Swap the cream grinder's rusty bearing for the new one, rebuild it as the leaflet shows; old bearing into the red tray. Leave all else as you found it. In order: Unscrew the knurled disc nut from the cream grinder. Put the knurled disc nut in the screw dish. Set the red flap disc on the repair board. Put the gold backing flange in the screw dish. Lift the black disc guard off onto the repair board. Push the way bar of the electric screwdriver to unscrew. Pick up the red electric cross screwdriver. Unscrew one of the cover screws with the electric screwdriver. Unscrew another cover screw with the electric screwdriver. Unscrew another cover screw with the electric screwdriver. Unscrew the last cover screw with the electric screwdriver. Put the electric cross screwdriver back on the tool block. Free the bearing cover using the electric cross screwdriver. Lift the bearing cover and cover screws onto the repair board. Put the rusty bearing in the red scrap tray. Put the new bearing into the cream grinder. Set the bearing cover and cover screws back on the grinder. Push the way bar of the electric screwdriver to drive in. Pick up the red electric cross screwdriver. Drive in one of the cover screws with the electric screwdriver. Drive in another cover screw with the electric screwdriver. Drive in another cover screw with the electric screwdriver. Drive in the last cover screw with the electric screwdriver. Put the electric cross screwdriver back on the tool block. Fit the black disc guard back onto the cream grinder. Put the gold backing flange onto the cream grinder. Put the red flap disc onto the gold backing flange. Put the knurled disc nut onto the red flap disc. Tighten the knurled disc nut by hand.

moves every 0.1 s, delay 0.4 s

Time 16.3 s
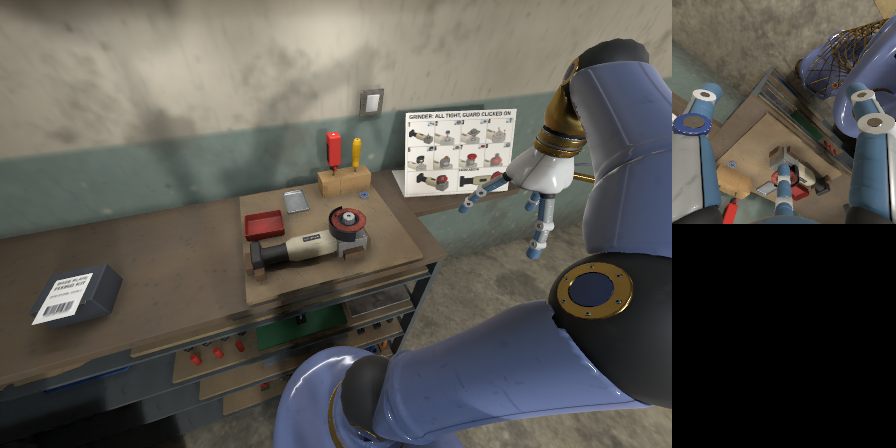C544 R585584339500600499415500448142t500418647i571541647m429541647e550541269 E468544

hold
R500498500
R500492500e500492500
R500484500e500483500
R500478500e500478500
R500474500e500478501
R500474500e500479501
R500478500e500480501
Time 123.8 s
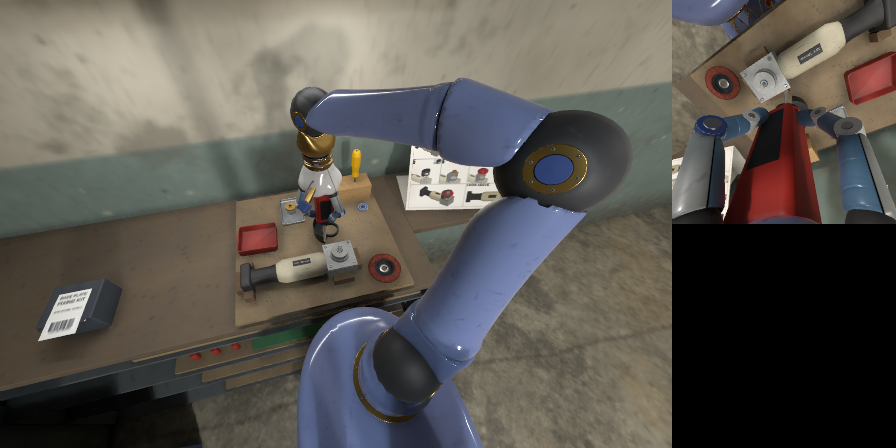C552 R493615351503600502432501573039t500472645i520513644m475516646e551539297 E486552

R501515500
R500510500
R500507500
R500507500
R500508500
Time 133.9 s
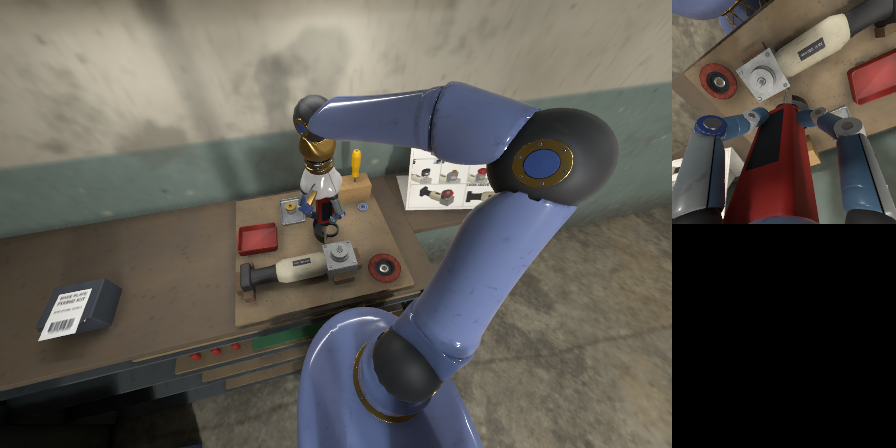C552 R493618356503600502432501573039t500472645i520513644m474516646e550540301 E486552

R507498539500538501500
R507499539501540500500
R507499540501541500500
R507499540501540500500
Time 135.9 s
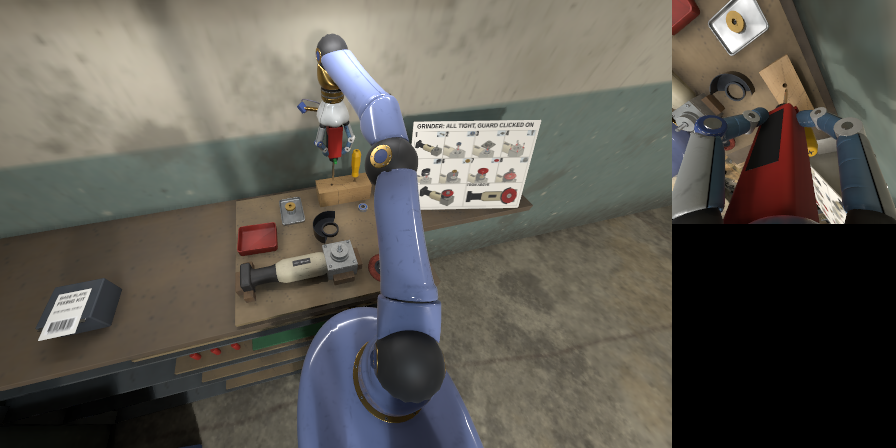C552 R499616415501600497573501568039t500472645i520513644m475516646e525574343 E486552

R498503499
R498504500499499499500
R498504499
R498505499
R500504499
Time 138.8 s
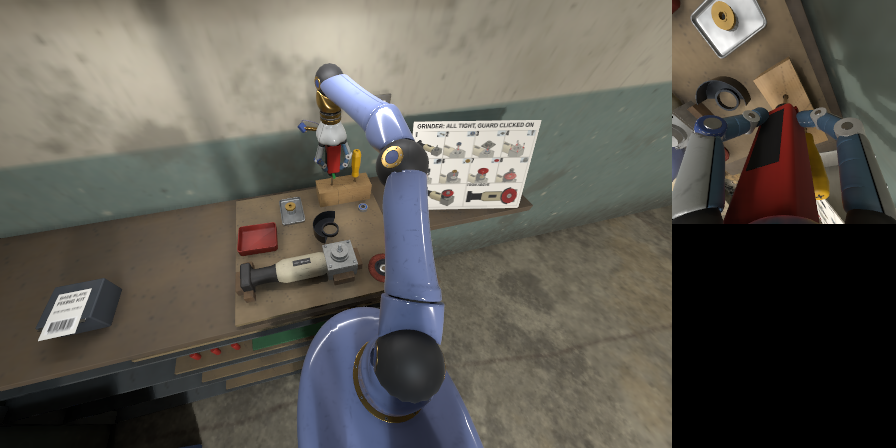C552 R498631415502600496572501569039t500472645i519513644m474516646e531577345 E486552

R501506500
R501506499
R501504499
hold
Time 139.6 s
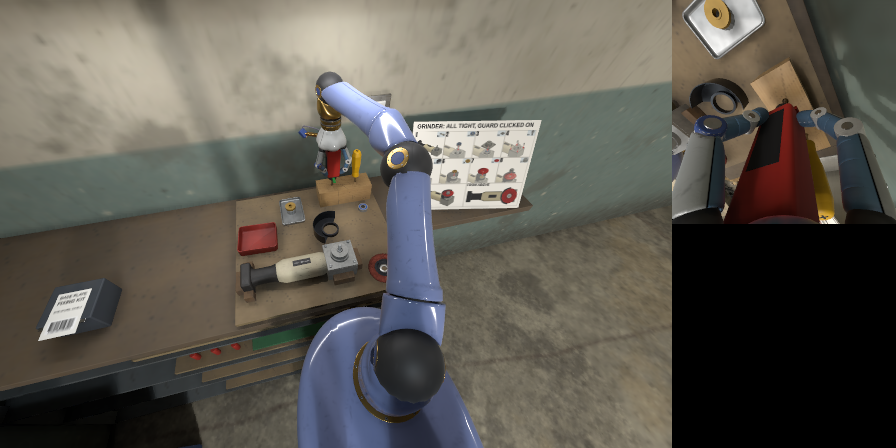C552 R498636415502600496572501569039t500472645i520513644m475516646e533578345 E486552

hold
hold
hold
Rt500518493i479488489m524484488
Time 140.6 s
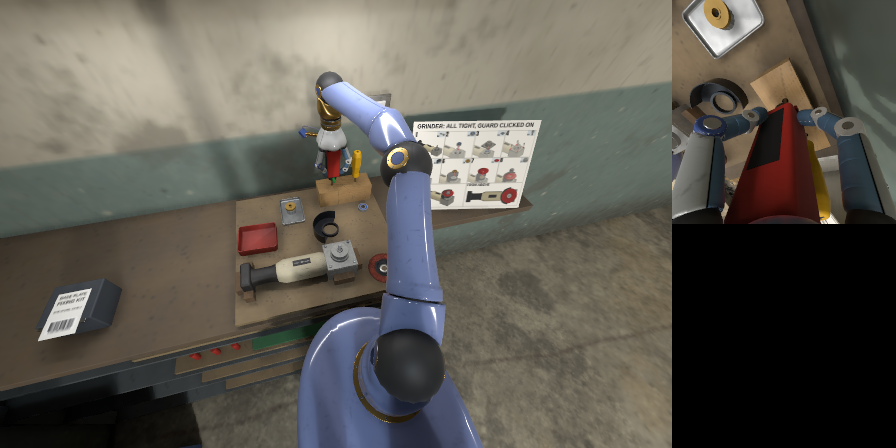C552 R498635415502600496572501569043t500469646i522514645m473517647e533578345 E486552

Rt500484501i518510501m488506500
Rt500487501i515508501m490504500
Rt500494500i508504501
hold
Rt500501500
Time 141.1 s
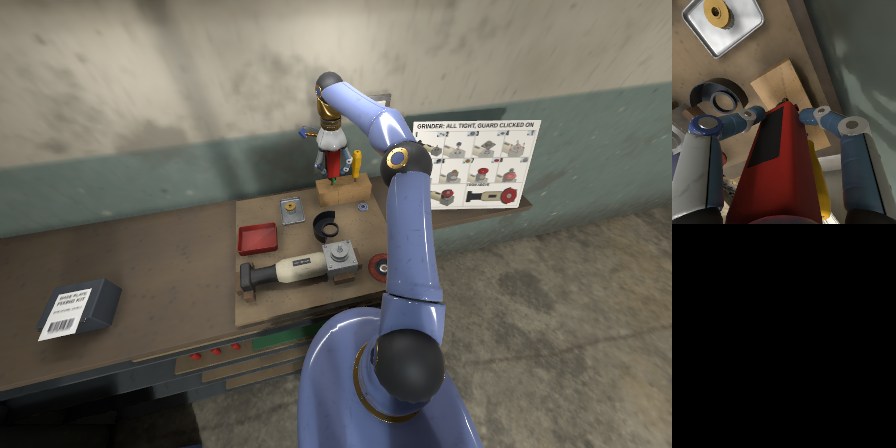C552 R498635415502600496572501569054t500464646i527517645m469519646e533578345 E486552

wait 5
R500499500
hold
hold
R499496499
R498488497502500501500
R491484490503500502500
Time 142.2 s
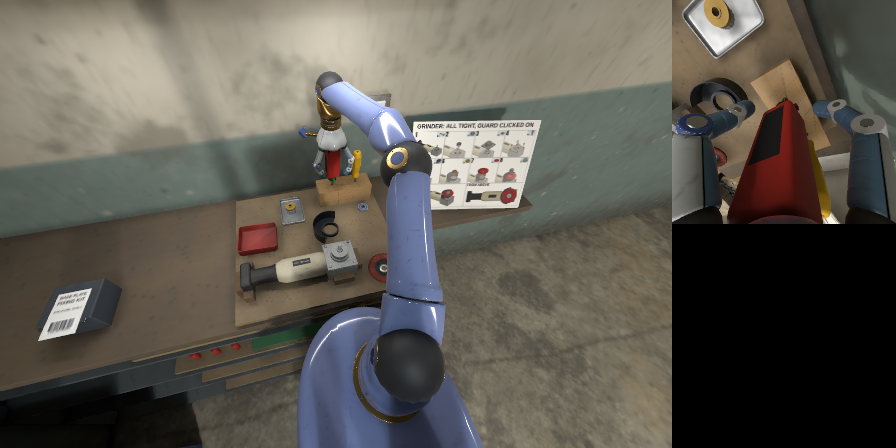C552 R498635415502600496572501569074t500455646i539523646m461522646e533578345 E486552

R481487478504500502500
R477494467504498501500t500502500i498498500m503499500
R485500455502494501500t500506499i493496499m507496499
R497504448500491501500t500501500i499499500m501500500
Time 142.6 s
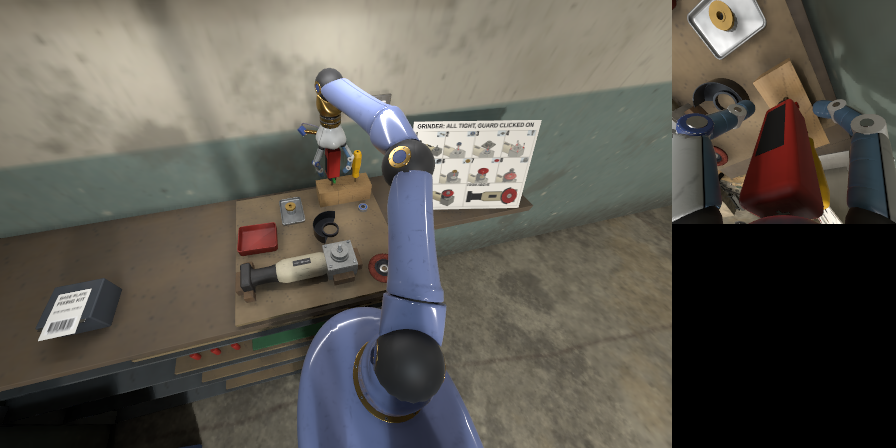C552 R496631413501600498572500569074t500455646i539523646m461522646e534574343 E486552

R508506445499489501500t500500501m500500501
R514508446499487500500t500500501i501501501
R517509446498487500500t500501500
R517509446498487500500t500502500i498499500m502499500
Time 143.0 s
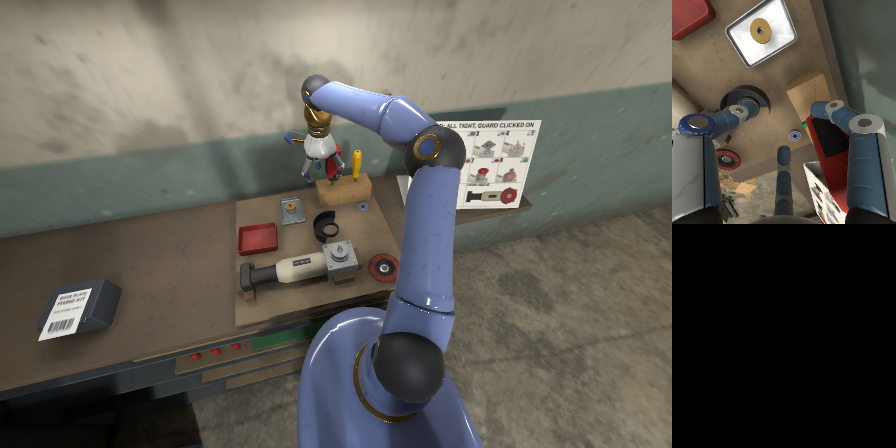C552 R490631393500600503565498576067t500458646i536520646m464521646e543562333 E486552

R517508446497486499500t500505499i493496499m507496499
R516508448497487499500t500501500i499499500m501499500
R516508450498488500500t500505499i494496499m506496499
R514507455498489500500t500500501i501500500m499500500e519494474
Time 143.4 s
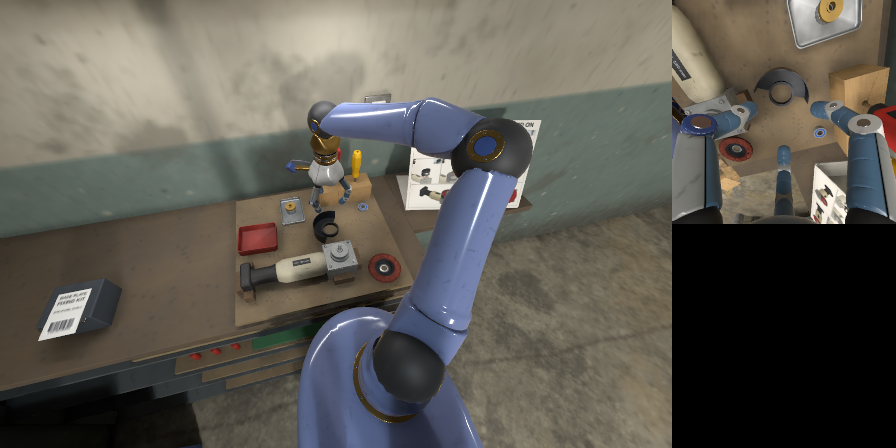C552 R497635370500600503549498587067t500459647i536521647m464521647e555552318 E486552

R511506465498491500500i501501500
R507504478498494500500t500498500
R504501490m499501500
hold
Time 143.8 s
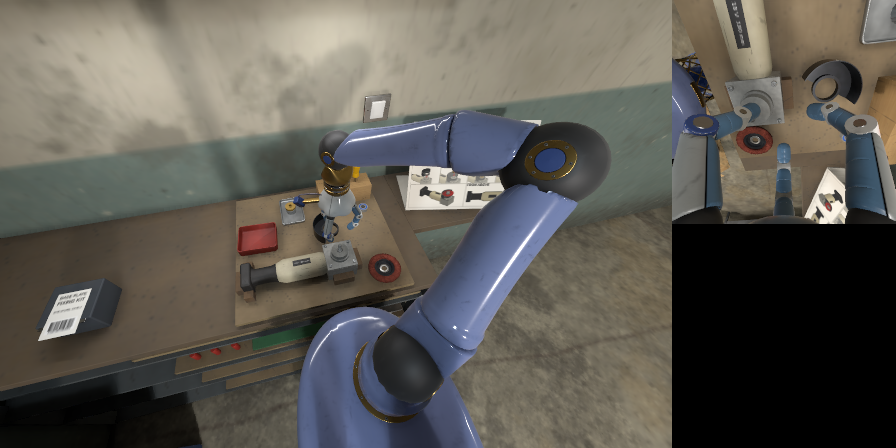C552 R502638351500600501535499594057t500463646i531518646m468518646e563547305 E486552

hold
hold
hold
R499507500
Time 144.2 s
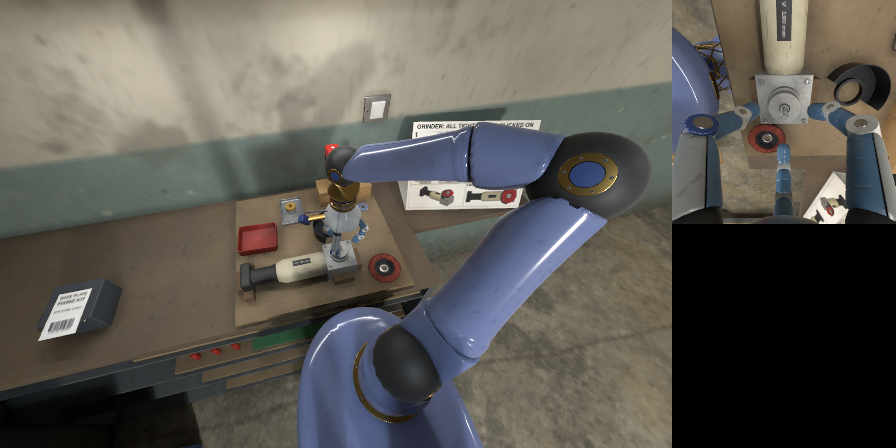C552 R504639345500600500530500596062t500461646i533519646m466519646e566547301 E486552

R498514499500499500500
R499518499
R500520499e498505510
R500517500
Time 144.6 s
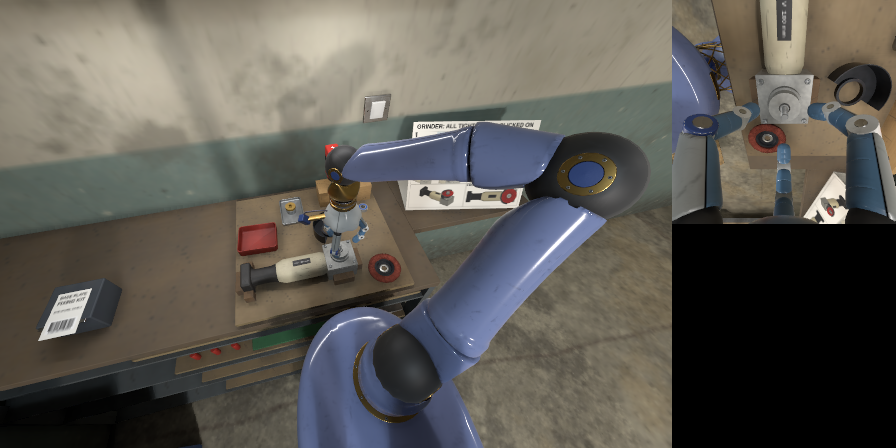C552 R504640345500600500530500596062t500461646i533520646m466519646e565547302 E486552

R500512500
R500506500
hold
hold
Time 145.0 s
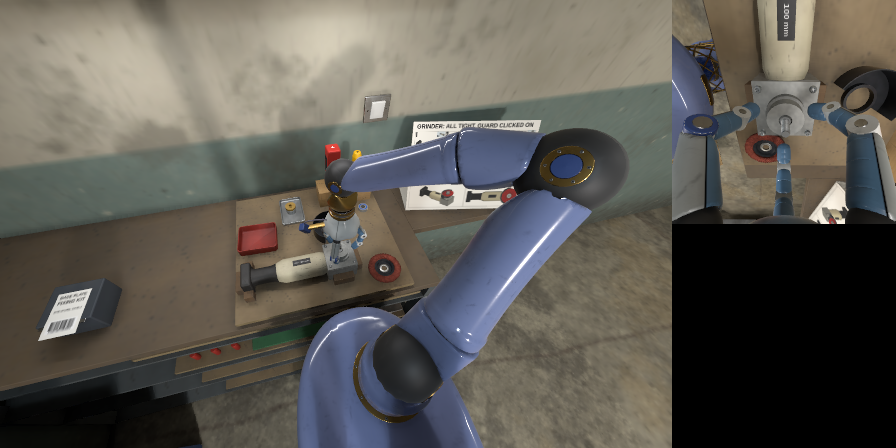C552 R503649345500600499529500596062t500461646i533520646m466519646e564548306 E486552

Rt500502500i498499500m502499500
Rt500504500i496498500m504498500
Rt500504500
Rt500504500i496498500m504498500
Rt500504500i496498500m504498500
Rt500504500i497498500m504498500
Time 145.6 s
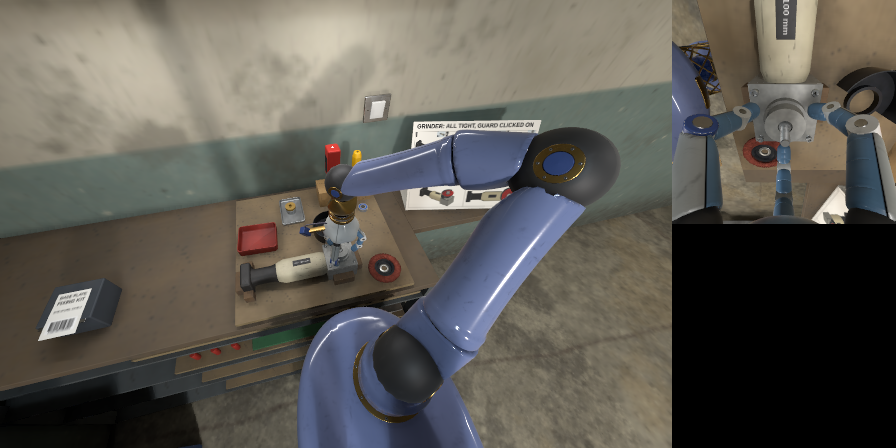C552 R503650345500600500529500596058t500462646i532519646m468518646e564548307 E486552

Rt500504500i497498500m504498500
Rt500504500i497498500m504498500
Rt500504500i497498500m504498500
Rt500504500i501500500m504498500
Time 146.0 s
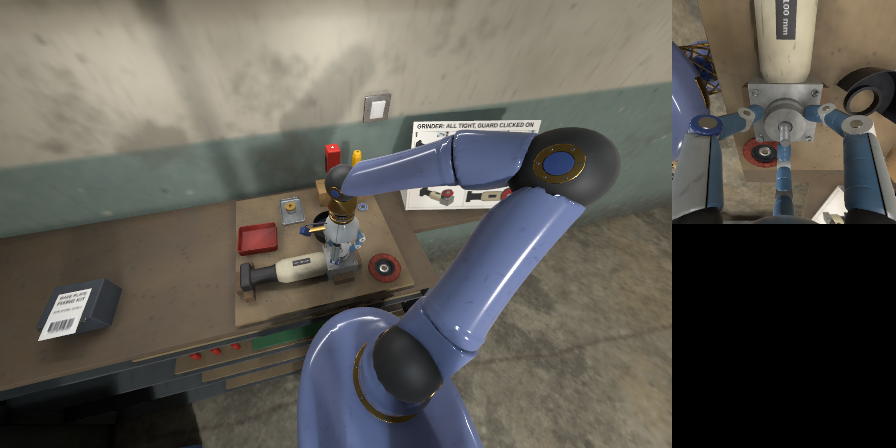C552 R503650345500600500529500596048t500468646i527516646m473516646e564548307 E486552

Rt500499500i500499500m500499500
Rt500503499i494496498m505497498
Rt500508498i488493496m510494496
Rt500511496i485492494m514492494
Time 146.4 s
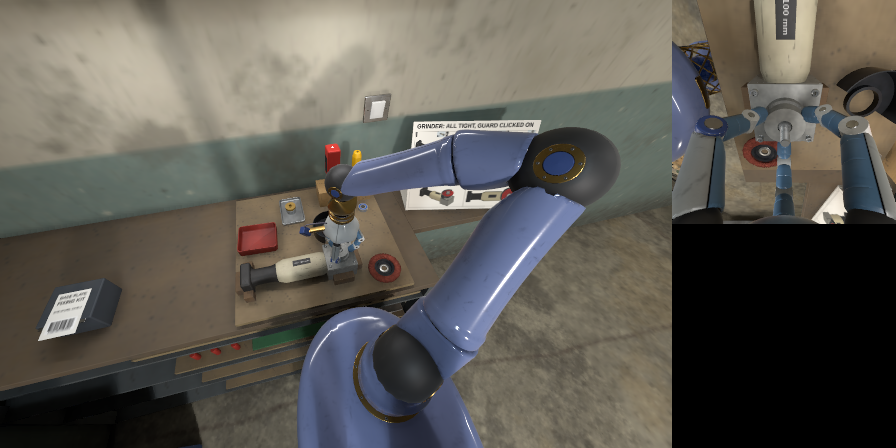C552 R503650345500600500529500596043t500471647i527516647m475514647e564548307 E486552

hold
R500500500i487492495
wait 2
R500496500
R500491500
R500489500
R500488500
R499484500
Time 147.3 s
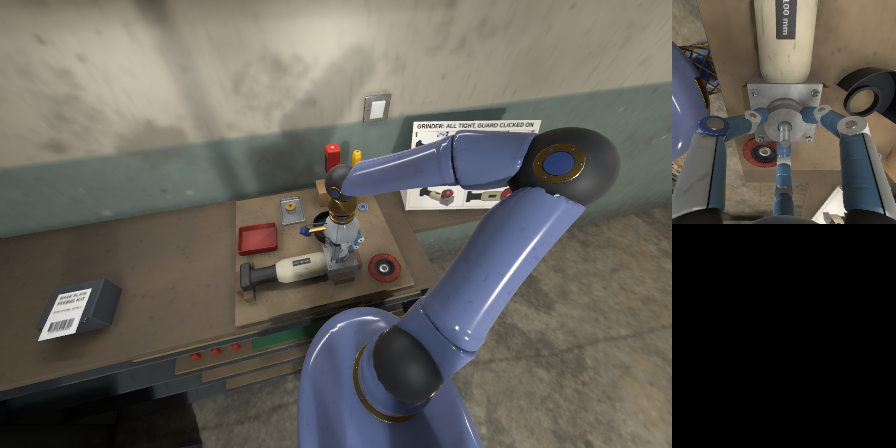C552 R503649345500600500529500596040t500473646i525515646m477513646e564548306 E486552

R499479500m515495495
R500478500t500506499i490494496m509496497
R500478500t500504500m505497499e504499494
R500482500t500495504i506504505m493503505
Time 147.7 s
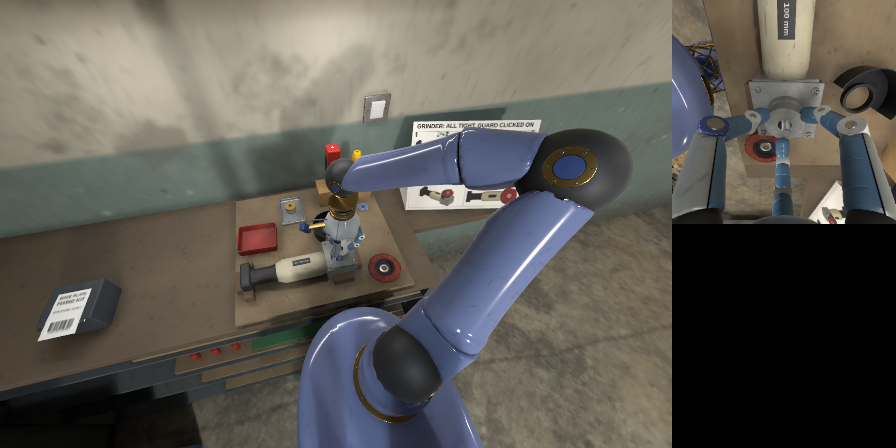C552 R503644345500600500529500596027t500478644i520512644m482509644e565547303 E486552

R501491500t500497504i505503506m495503506
Rt500499503i503502505m497502505
Rt500504500i498499501m502499501
R500500500t500505500i496497500m505497500
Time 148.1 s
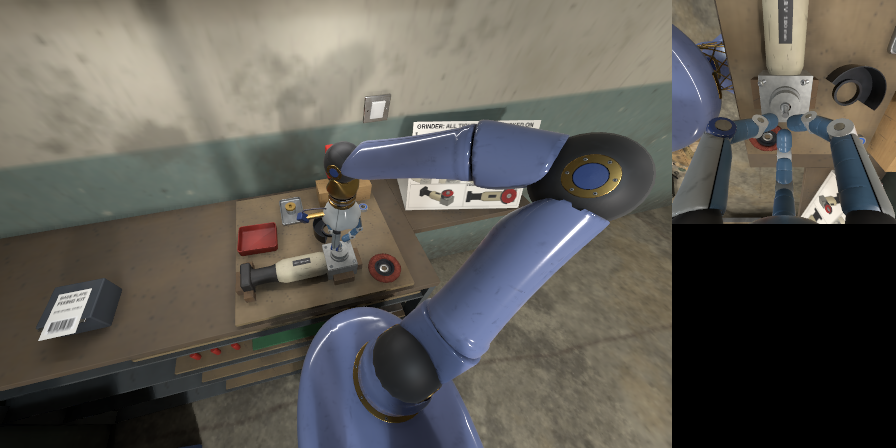C552 R503635345500600500529500596012t500483644i512507642m490506642e566546300 E486552

Rt500505500i495497500m505497500
Rt500504500i496497500m504497500
Rt500505500i495497500m505497500
Rt500505500i495497500m505497500
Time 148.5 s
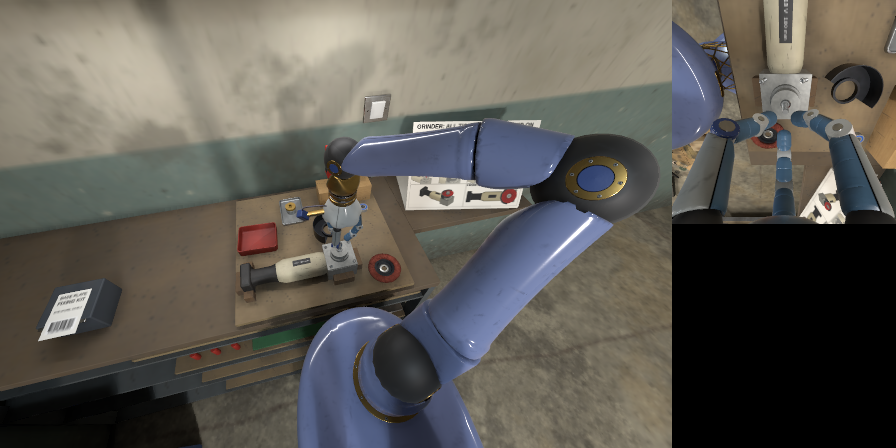C552 R504635345500600500529500596015t500484646i514508647m488507647e566546300 E486552

Rt500505500i495497500m505497500
Rt500501500i499500499m499500499
R500501500t500493500i506504499m492505499
R500503500i505504499m493504499
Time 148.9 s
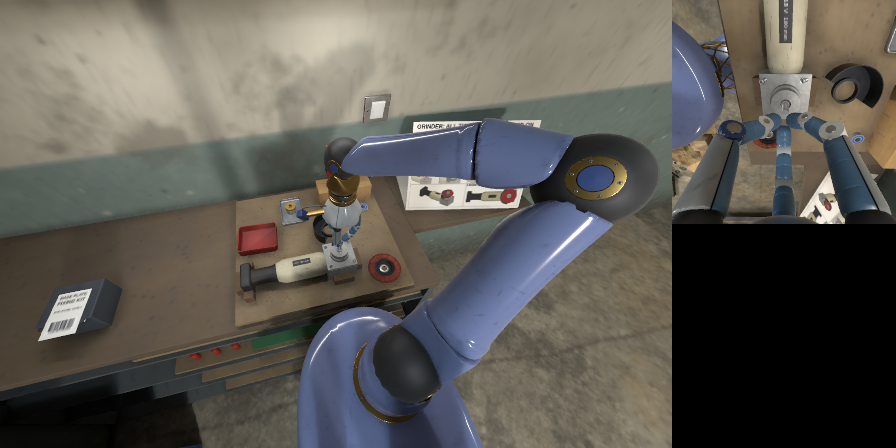C552 R504635345500600500529500596003t500490647i509505647m493504647e566546300 E486552

R500505500t500497500i503502500m496503500
R500506500t500499500i501501500m498501500
R500505501t500495500i505503500m495503500
R500505501i504502500m496502500
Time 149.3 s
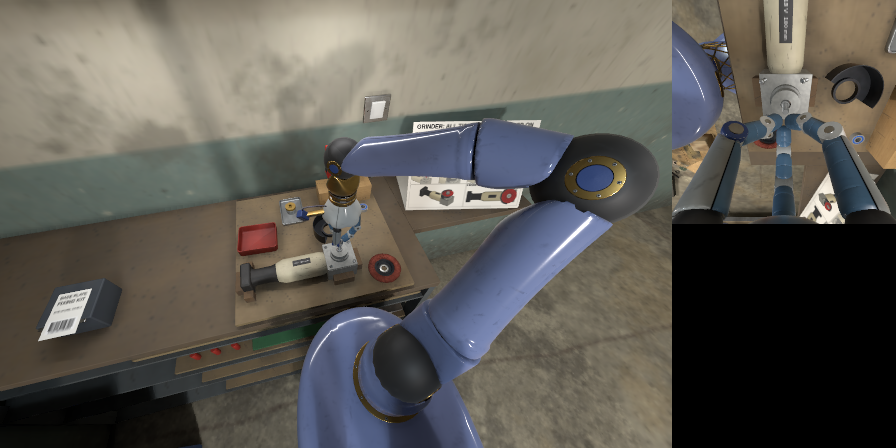C552 R504635345500600500529500596011t500486647i511507646m489506646e566546300 E486552

R500505500t500495500i505503500m495503500
R499505500t500498500i502501500m498501500
R499505500t500495500i506503500m495503500
R500505500t500497500i503501500m497502500
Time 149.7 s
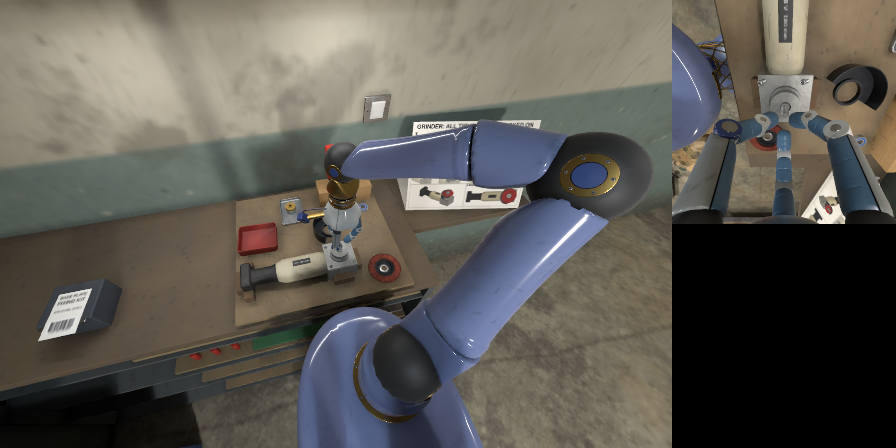C552 R504638345500600500529500596021t500480647i515509646m484509647e565546301 E486552

R501505500t500495500i506503500m495503500
R500505500t500498500i502501500m498501500
R500505500t500495500i505503500m495503500
R500506500t500490500i509505500m491505500
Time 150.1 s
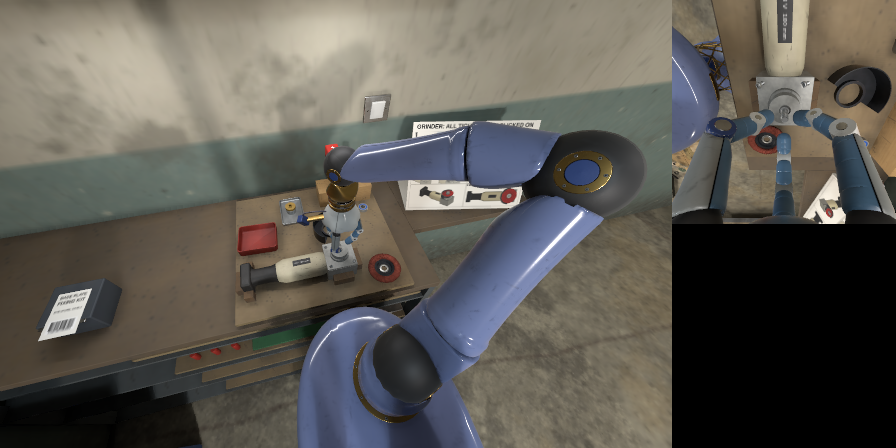C552 R503640345500600500529500596030t500476647i520511646m480512646e565546302 E486552

R500509500t500488500i510506500m489506500
R500514500t500492500e500504508
R500516500
R500515500
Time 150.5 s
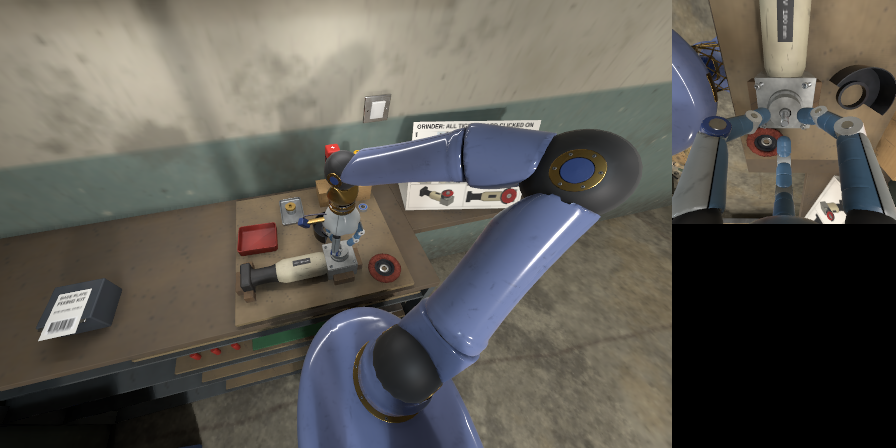C552 R503643345500600500529500596042t500470647i525514646m475514647e564547303 E486552

R500509500
R500503500
hold
Rt500502500i499500500m501500500
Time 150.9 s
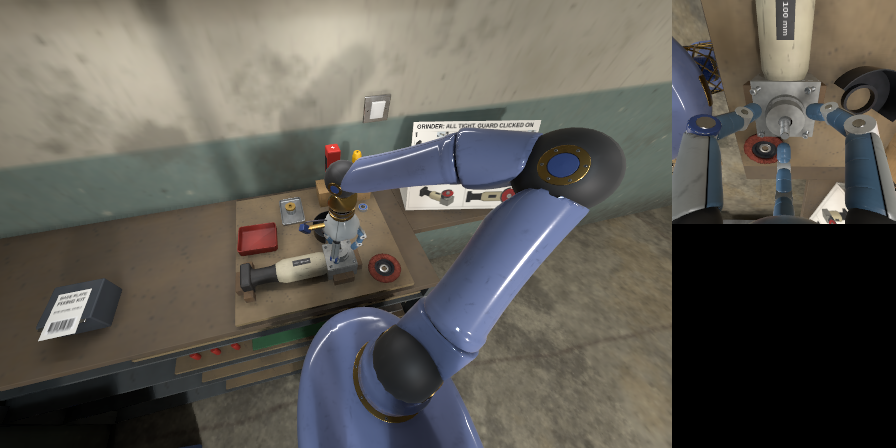C552 R503649345500600499529500596059t500462647i532518646m467519647e564548306 E486552

Rt500506500i496498500m504498500
hold
Rt500506500i496498500m504497500
Rt500506500i496498500m504498500
Rt500506500i496498500m504498500
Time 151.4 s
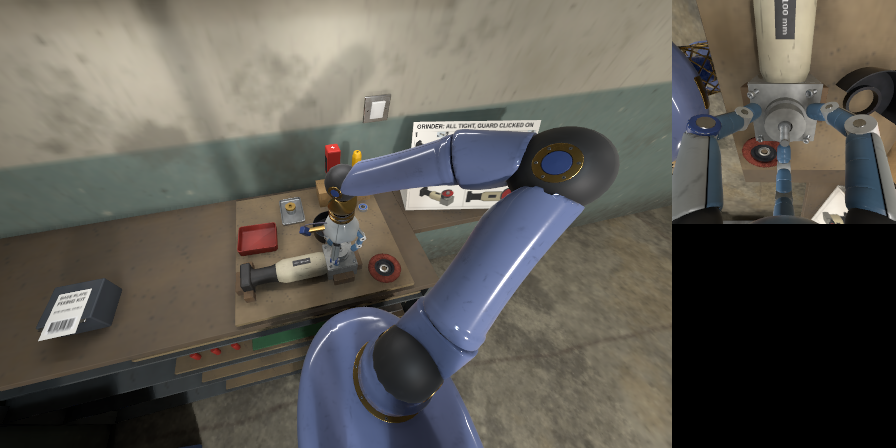C552 R503650345500600500529500596058t500464647i532519646m467519647e563548307 E486552

Rt500506500i496498500m504498500
Rt500500499i501500500m504498500
Ri501500500m504497500
Rt500503499i499499500m501499500
